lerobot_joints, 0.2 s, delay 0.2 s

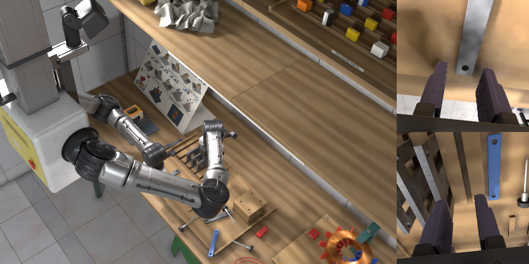R joints 58 50 -73 102 69 -86 52, 504 -277 111, 0 0 -100, -6 -100 0, 29. L joints 47 -8 -90 89 47 -95 91, 302 -176 32, 0 0 -100, -7 -100 0, 36. Torso joints 387. Base. Camera -344 -1048 1544, 47 47 -74, 73 -68 3
{"right_j1.pos": 58.4, "right_j2.pos": 50.2, "right_j3.pos": -72.7, "right_j4.pos": 101.7, "right_j5.pos": 69.1, "right_j6.pos": -86.3, "right_j7.pos": 52.4, "right_grip.pos": 30, "left_j1.pos": 47.2, "left_j2.pos": -8.1, "left_j3.pos": -89.7, "left_j4.pos": 89.4, "left_j5.pos": 47.3, "left_j6.pos": -95.2, "left_j7.pos": 91.4, "left_grip.pos": 38, "t1.pos": 387.1, "forward.pos": 0.0, "left.pos": 0.0, "turn_left.pos": 0.0}

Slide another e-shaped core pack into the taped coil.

{"right_j1.pos": 57.8, "right_j2.pos": 45.1, "right_j3.pos": -73.4, "right_j4.pos": 97.2, "right_j5.pos": 66.9, "right_j6.pos": -85.6, "right_j7.pos": 53.0, "right_grip.pos": 30, "left_j1.pos": 46.5, "left_j2.pos": -8.0, "left_j3.pos": -90.3, "left_j4.pos": 88.4, "left_j5.pos": 46.5, "left_j6.pos": -94.1, "left_j7.pos": 91.0, "left_grip.pos": 38, "t1.pos": 387.1, "forward.pos": 0.0, "left.pos": 0.0, "turn_left.pos": 0.0}
